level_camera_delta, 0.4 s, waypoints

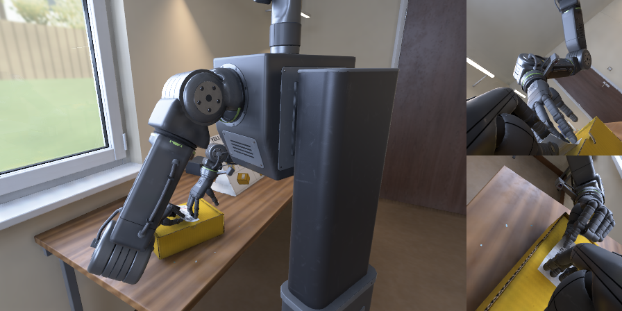R -102 454 846, 16 98 13, -77 20 -60, 79, tips 13 -6 104, 17 86 105, 4 85 105, -11 86 102, -24 85 87. L -176 449 788, 58 53 62, -38 85 -37, 0, tips 12 -30 104, 14 -43 105, 5 -37 56, -9 -35 50, -18 -34 45. Base. Camera 552, 0 29 96, 100 1 0

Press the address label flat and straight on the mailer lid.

R501503501500500499501t500501500i500500500m499505500r500499500l500500501 L483496481500500500511t501509500i499490500m500500505r500500503l500500501 B500500500
